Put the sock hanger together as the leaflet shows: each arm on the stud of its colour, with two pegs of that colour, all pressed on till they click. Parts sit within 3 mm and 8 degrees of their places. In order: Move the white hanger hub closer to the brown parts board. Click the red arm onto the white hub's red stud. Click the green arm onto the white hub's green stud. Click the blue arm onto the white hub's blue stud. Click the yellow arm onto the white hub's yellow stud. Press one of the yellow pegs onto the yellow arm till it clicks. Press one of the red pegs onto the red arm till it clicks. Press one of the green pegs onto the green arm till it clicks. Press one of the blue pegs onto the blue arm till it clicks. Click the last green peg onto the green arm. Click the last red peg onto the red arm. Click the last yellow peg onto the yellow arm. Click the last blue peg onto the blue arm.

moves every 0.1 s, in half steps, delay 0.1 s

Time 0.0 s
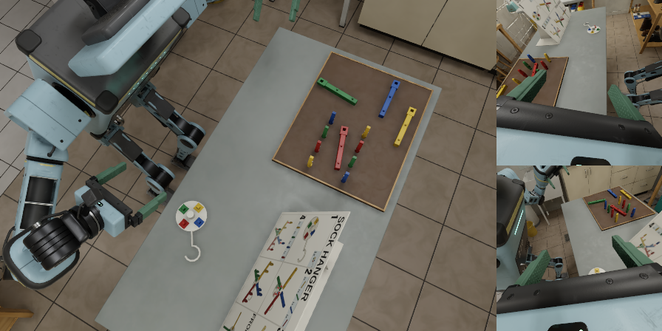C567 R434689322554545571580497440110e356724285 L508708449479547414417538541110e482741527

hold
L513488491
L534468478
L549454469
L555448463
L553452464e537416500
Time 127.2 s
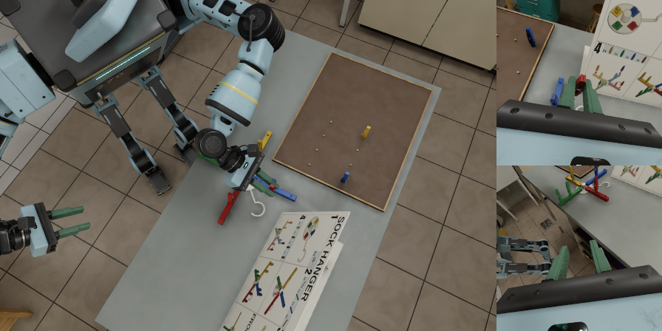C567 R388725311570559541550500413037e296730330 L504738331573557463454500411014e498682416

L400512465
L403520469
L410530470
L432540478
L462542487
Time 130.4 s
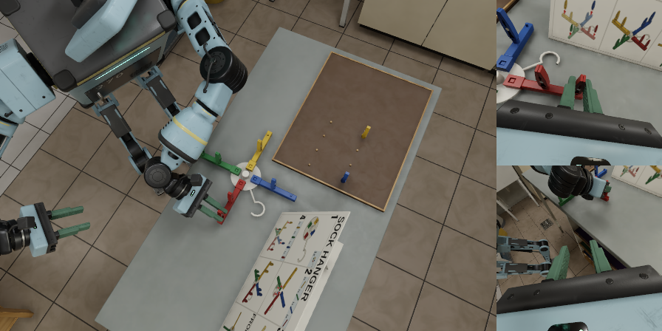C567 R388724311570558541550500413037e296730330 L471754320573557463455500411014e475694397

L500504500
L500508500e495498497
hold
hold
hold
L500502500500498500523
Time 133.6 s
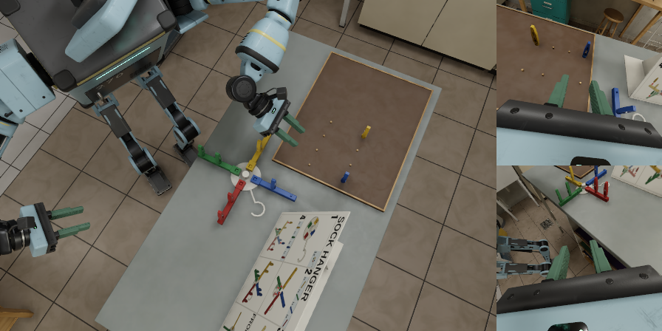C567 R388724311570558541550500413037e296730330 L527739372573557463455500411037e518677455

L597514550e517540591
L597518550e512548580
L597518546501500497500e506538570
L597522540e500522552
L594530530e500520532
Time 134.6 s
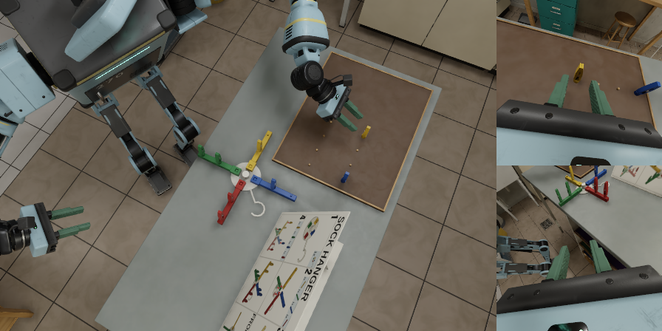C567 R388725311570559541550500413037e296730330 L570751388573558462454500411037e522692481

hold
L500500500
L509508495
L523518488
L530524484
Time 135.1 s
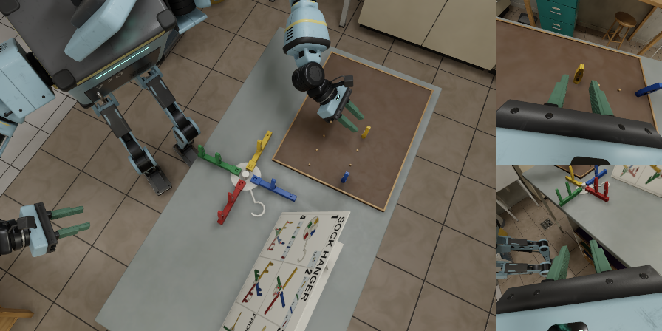C567 R388724311570558541550500413037e296730330 L572752387573557462454500411037e522692480

L530526482
L527522485
L519516487
L512508492
hold
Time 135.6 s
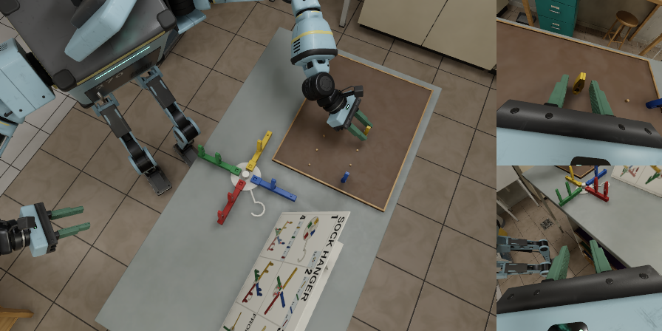C567 R388724311570559541550500413037e296730330 L579758383573558462454500411037e523695473

hold
L500500500
hold
L500500500500500500463
hold
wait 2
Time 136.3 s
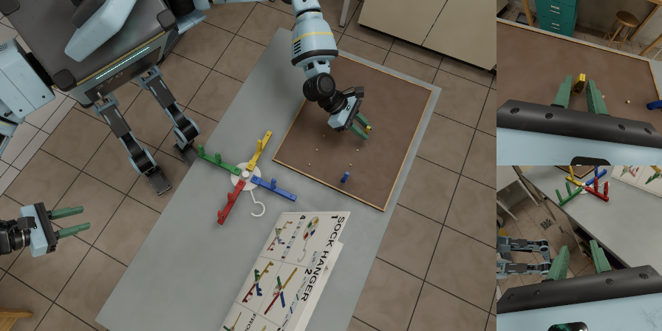C567 R388724311570558541550500413037e296730330 L579758383573557462454500411019e523695473

hold
hold
L500490500e500488500
L500468500
L483450499
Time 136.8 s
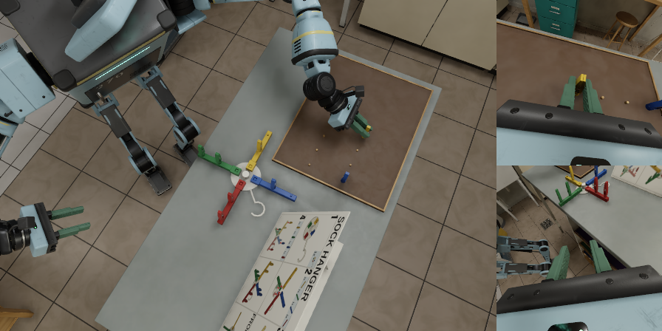C567 R388725311570558541550500413037e296730330 L579755383573557462454500411014e523693473

L457438497
L432442497
L412456495500498500500e496476508
L402472496e497480497
L398482498e498484492
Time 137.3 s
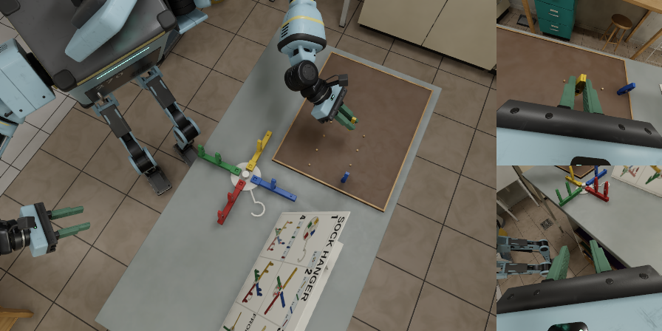C567 R388725311570558541550500413037e296730330 L562742382573557462454500411014e522688477

L398488502e498488488
L396494505e498486482
L394498505501500502500e498486473
L395502507e497488465
L396506509501498502500e495488453
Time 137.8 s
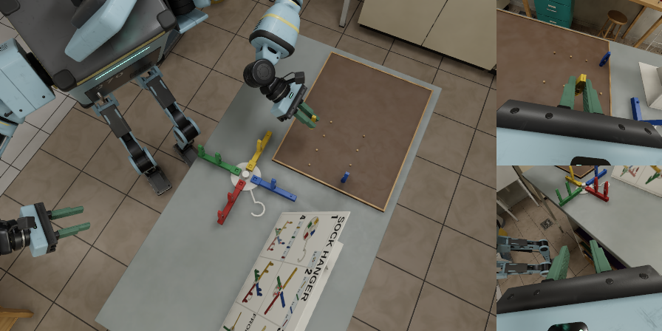C567 R388725311570558541550500413037e296730330 L534739383573557462454500411014e521684473

L394512511
L401522512
L411536510
L431546508
L461548504e493522454
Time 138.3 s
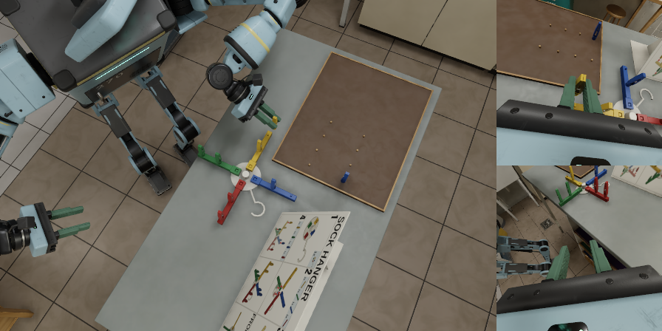C567 R388724311570559541550500413037e296730330 L508744386573557463454500411014e520684458

L486536502e496514476
hold
L500504500501500502500
hold
hold
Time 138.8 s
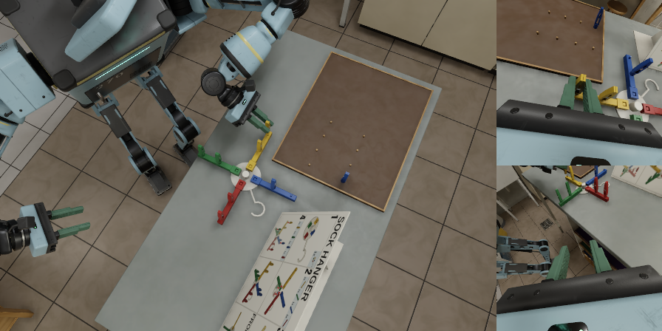C567 R388724311570559541550500413037e296730330 L505750386573558463455500411014e519688452

L504504499499500498500
L506510498
L504514499
L499512498
L499512498
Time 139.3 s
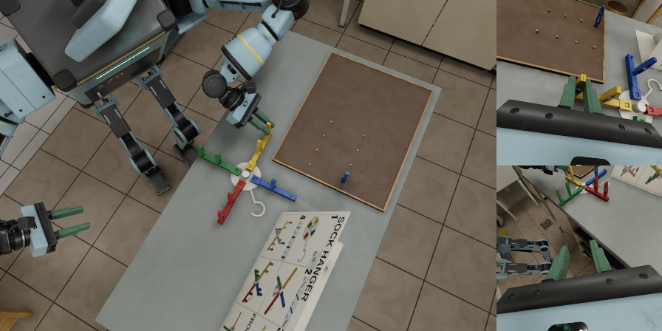C567 R388725311570559541550500413037e296730330 L505752386573557463455500411014e520689451

L502516499
L502518499
L502522499
L504524499501500502500
L504524499
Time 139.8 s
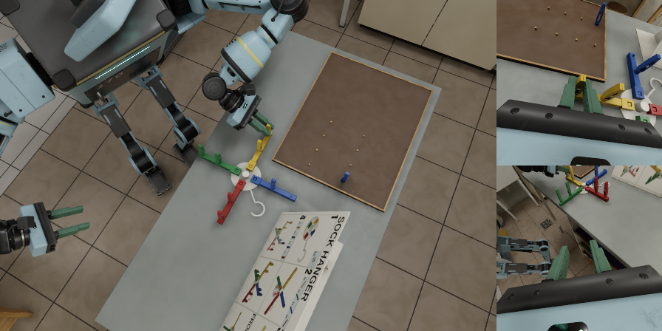C567 R388724311570558541550500413037e296730330 L505755386574556462455500411014e519691450

hold
hold
hold
L501512502
L501502502e501492502
L499496503e499486504
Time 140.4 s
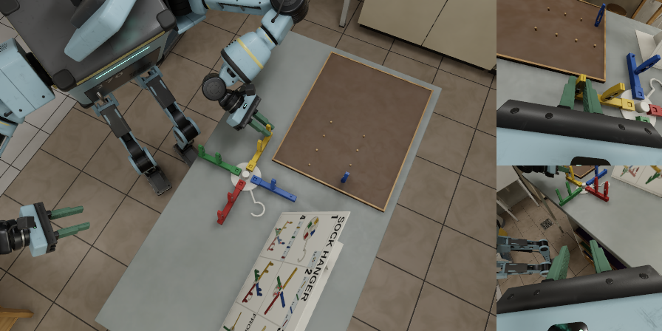C567 R388725311570558541550500413037e296730330 L506755386574556462455499411014e520691450

L499492503
L500492500
hold
hold
hold
L500504500
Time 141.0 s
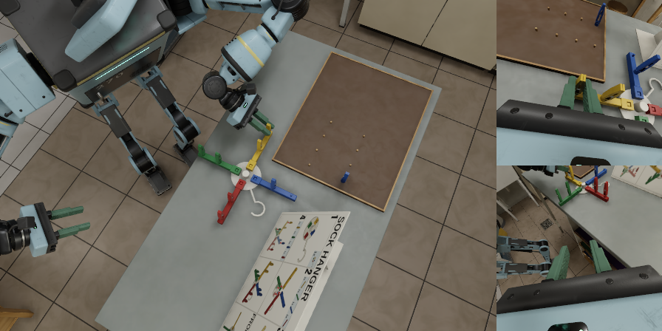C567 R388724311570558541550500413037e296730330 L505754386573557463455500411014e519689451

L500508500
L500508500
hold
hold
L498502501500500500523
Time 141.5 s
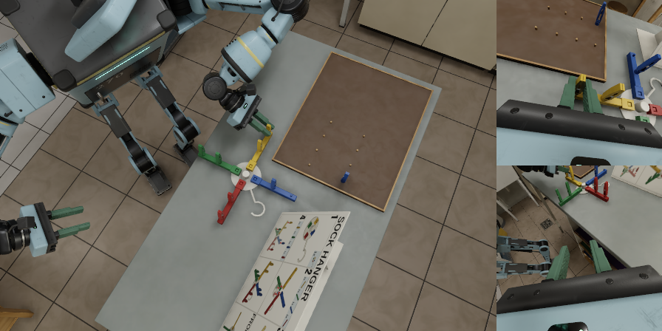C567 R388724311570558541550500413037e296730330 L506755386574557463455500411014e519690450

hold
hold
hold
hold
hold
L503484497
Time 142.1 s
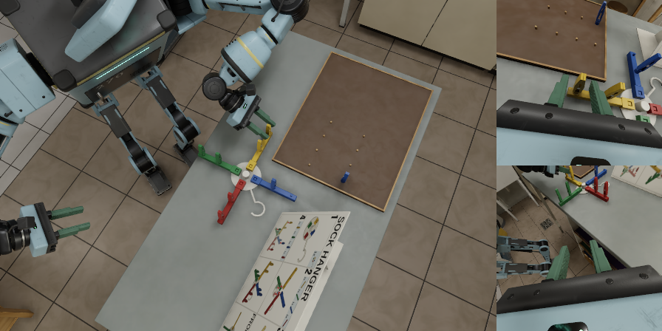C567 R388724311570558541550500413037e296730330 L505755386574557463455500411037e519690450

L507456496
L523440482501500502500
L549442463502500506500e500460532
L567454448504500507500
L577470441504500507500
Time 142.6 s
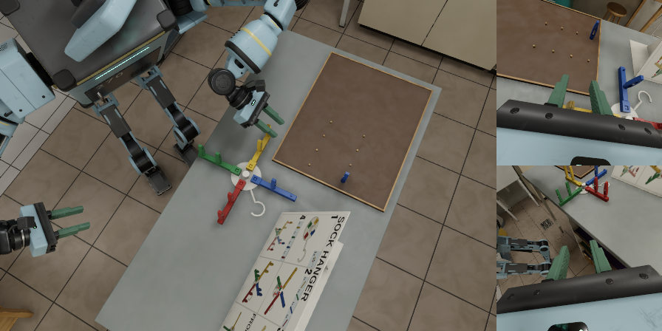C567 R388724311570558541550500413037e296730330 L513743380572559464455500411037e520684455

L581484438504500507500
L580492436505502509500e496496487
L579500434505502509500e494498475
L579506434503502510500e493508466
L576518437502502508500e493518458
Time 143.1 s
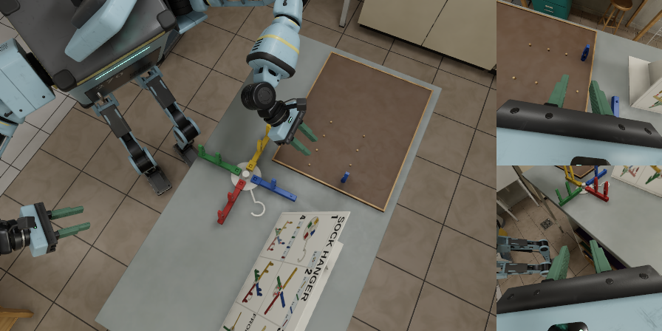C567 R388724311570559541550500413037e296730330 L535740363567567467455500411037e519682454

L572532443504500505500e491526454
L559538455503500503500e491526461
L543538471e494526470
L525528486e496518482
L509512495
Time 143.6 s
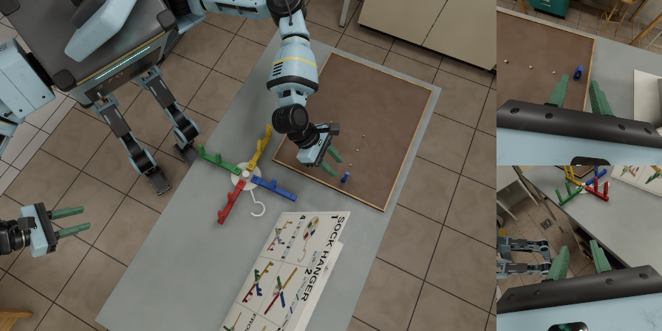C567 R388724311570559541550500413037e296730330 L551749351563571468455500411037e517688443

hold
L500498500498500501500
hold
hold
hold
L513514496500502500500
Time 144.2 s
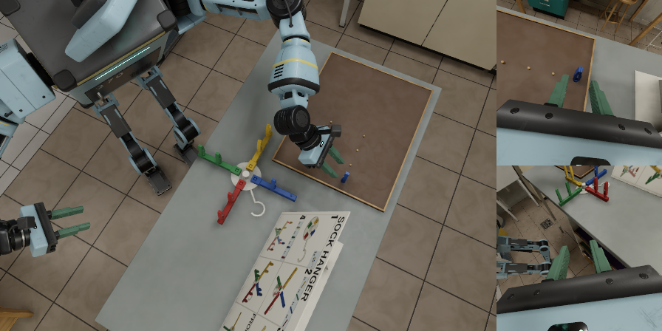C567 R388724311570558541550500413037e296730330 L552750351563571468455500411037e517689443

L526528489
L528534489502502499500
L523528488
L518522490
L512514492
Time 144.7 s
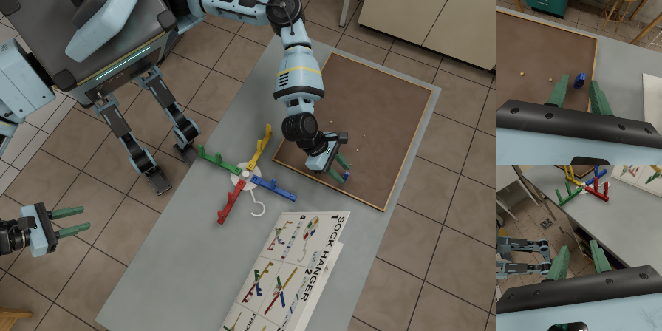C567 R388725311570559541550500413037e296730330 L558756349563571468454501411037e516693440

L507508496
hold
hold
hold
L500500500500500500463
hold
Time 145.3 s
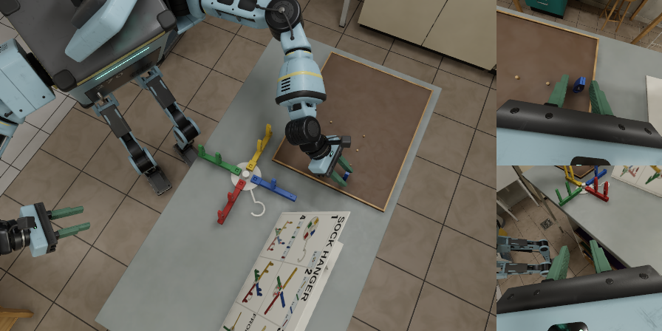C567 R388724311570558541550500413037e296730330 L559758347563571467454500411037e516695438

hold
hold
hold
hold
L500488500
L498468501
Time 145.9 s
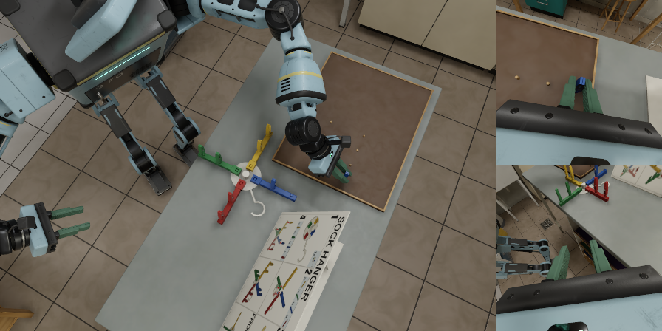C567 R388725311570558541550500413037e296730330 L559758347563571467454500411014e516695438

L485446494
L464434480e491462490
L441436467e481460475
L421452458e475468462
L409472458501498502500e472478459
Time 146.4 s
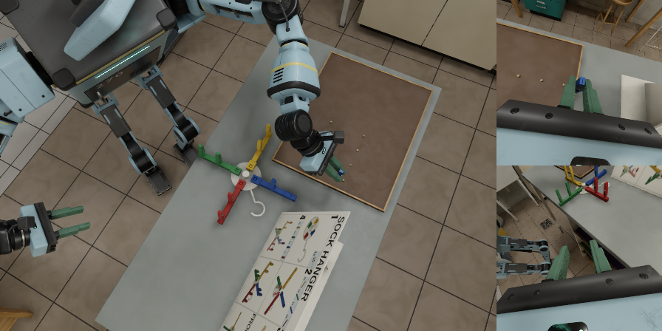C567 R388725311570559541550500413037e296730330 L550743342563571467453500411014e514687436

L403478460
L400490465
L398502470
L401516475500498500500
L412534481
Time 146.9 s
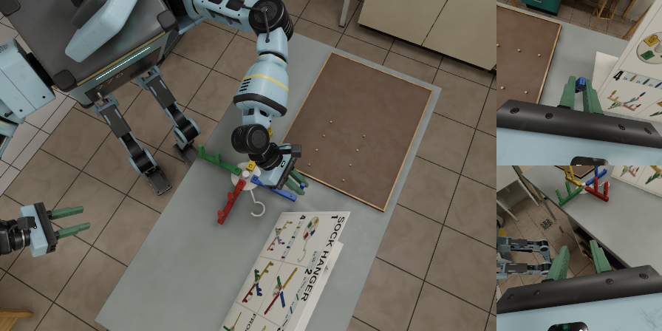C567 R388724311570559541550500413037e296730330 L523740332563571468454500411014e506683424

L434546486e474514464
L466548492
L489536497
L498518501
L500504500
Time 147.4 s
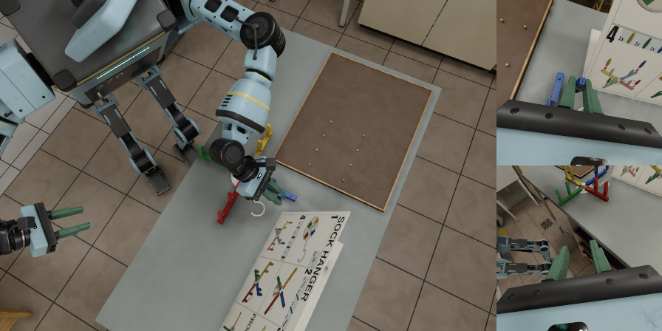C567 R388725311570559541550500413037e296730330 L511750330563571468455500411014e501688416

hold
hold
L516500511
L532502521
L535502522
L530502520
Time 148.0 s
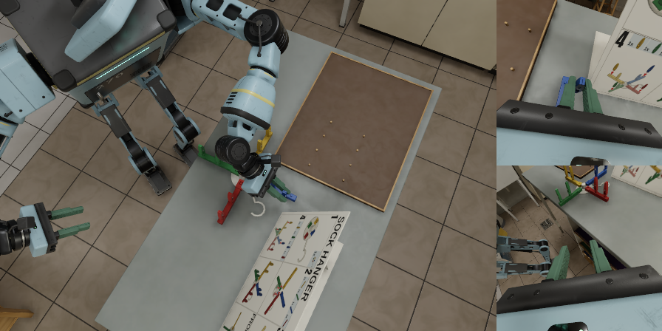C567 R388724311570558541550500413037e296730330 L515751332563571468455500411014e503688419

L522504516
L518504511
L511506507499502498500
L508506504
L503510501
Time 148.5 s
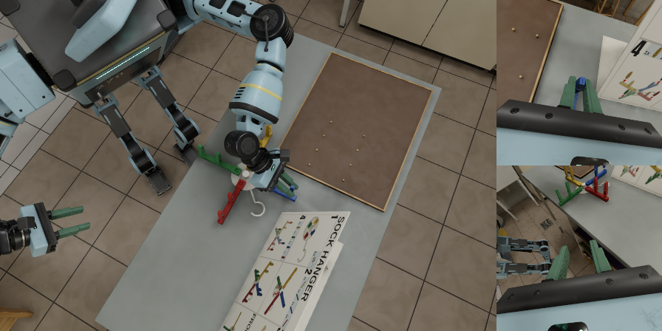C567 R388724311570558541550500413037e296730330 L520752336563570467454500411014e507688424

L502512499
L500514500
L500514500
L500516500
L502520499501500502500
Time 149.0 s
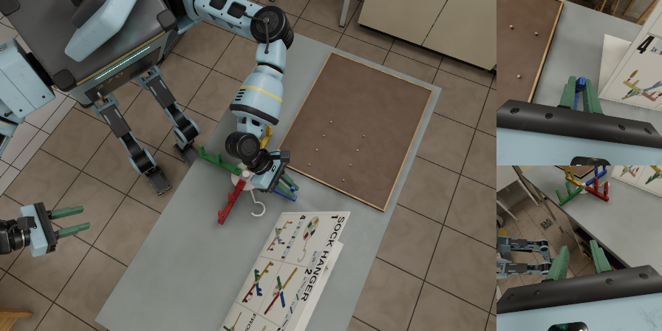C567 R388724311570558541550500413037e296730330 L520754336564570467454500411014e507690424

L502526499e499508496
L502528499e496504493
Le499508498
L502520499
hold
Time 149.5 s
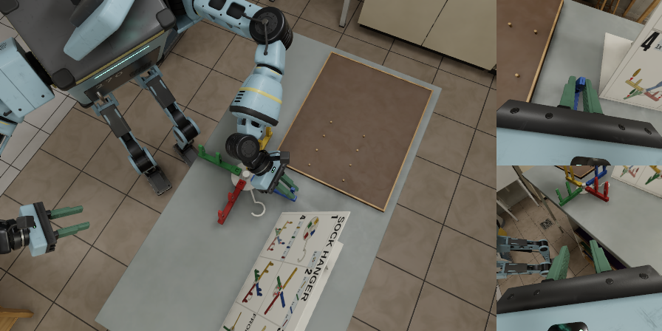C567 R387725312570558541550500413037e296730330 L520756336564569467454500411014e506690423

hold
L500510500
L501502502
L499496503
L498492501
hold
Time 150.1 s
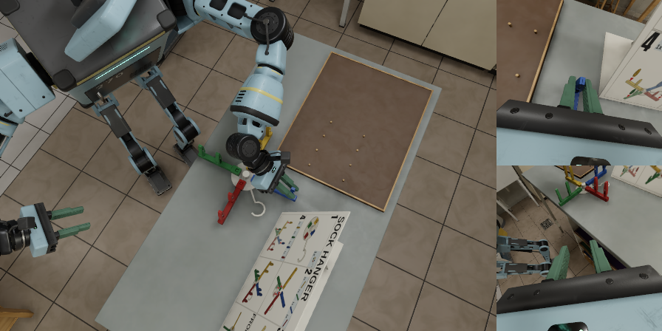C567 R388725311570558541550500413037e296730330 L520755336563570467454500411014e507690424

L500496500
hold
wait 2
L500504500
L500508500
L500508500
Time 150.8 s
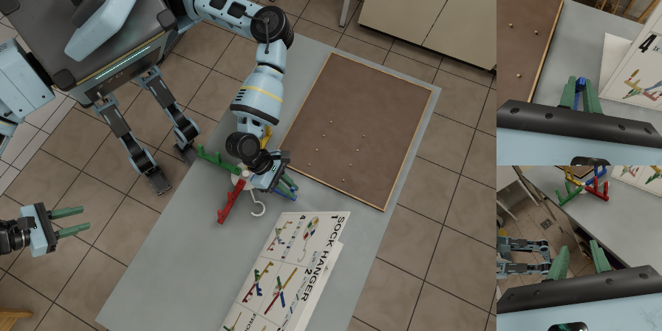C567 R388724311570558541550500413037e296730330 L520755336563570467454500411014e507690424

hold
hold
hold
L500502500500500500523
hold
hold
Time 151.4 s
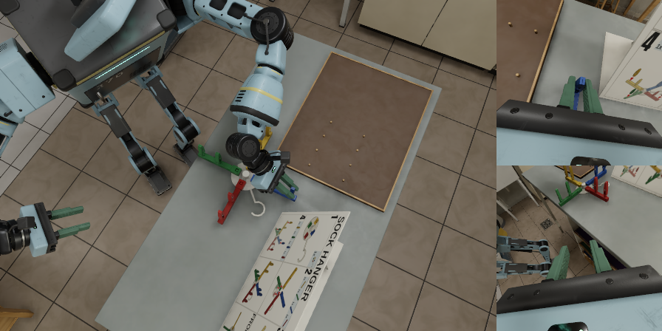C567 R388724311570558541550500413037e296730330 L520756336563570467454500411023e507690423

hold
L498494501
L491474505
L483452512
L478430522e501452516
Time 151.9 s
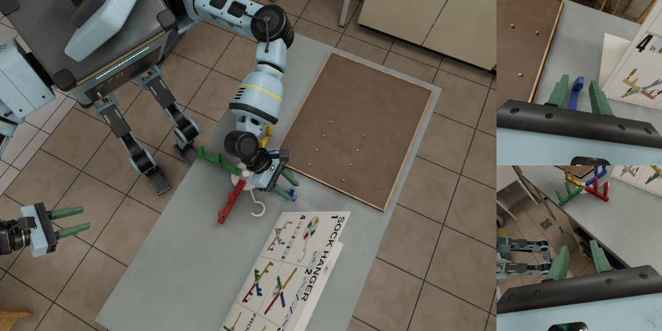C567 R388725311570558541550500413037e296730330 L519752337563570467454500411037e507689424

L478418528
L482414535
L486414540
L488424540
L490438533
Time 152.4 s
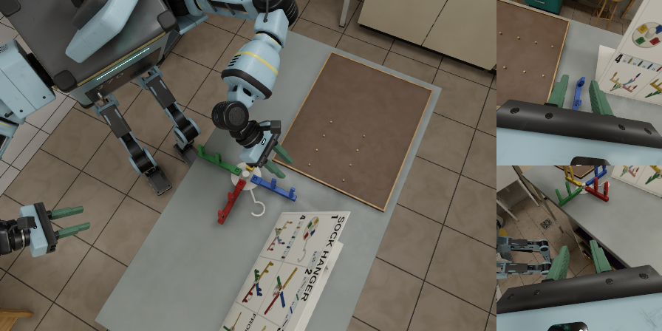C567 R388724311570558541550500413037e296730330 L514730346563570467454500411037e509676432

L495464518e499474517
Le497486503
hold
hold
L500500500
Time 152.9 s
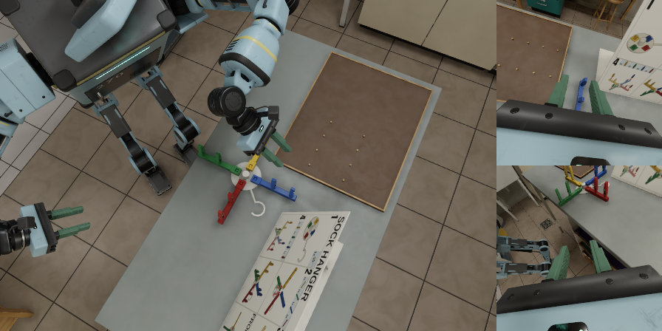C567 R388725311570558541550500413037e296730330 L513723349563570467454500411037e509671437

hold
hold
hold
hold
hold
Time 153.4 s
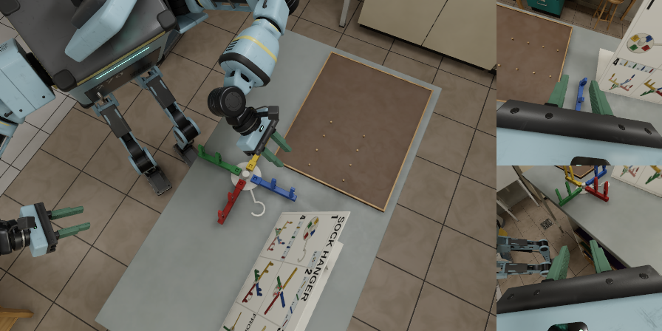C567 R388725311570558541550500413037e296730330 L513723349563570467454500411037e509671437

hold
